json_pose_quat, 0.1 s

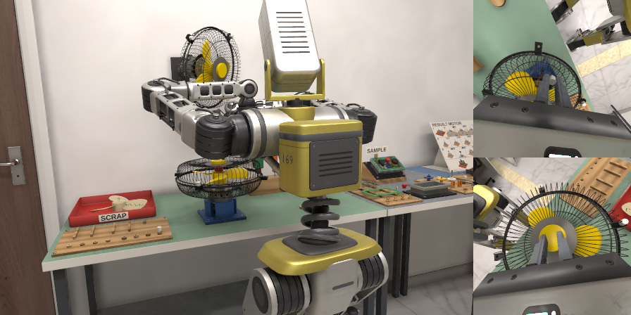R 416 82 226, -45 47 -76, 72 69 1, 20. L 296 21 248, 0 1 -100, -67 74 1, 12. Base. Camera -712 476 407, 91 -37 -16, -38 -92 -4
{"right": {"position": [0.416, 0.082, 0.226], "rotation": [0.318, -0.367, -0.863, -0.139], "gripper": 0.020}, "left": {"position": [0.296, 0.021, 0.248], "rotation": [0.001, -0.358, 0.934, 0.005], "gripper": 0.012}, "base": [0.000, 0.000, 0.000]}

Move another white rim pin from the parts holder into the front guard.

{"right": {"position": [0.416, 0.082, 0.213], "rotation": [0.316, -0.368, -0.864, -0.135]}, "left": {"position": [0.294, -0.025, 0.239], "rotation": [0.001, -0.398, 0.917, 0.001], "gripper": 0.000}}
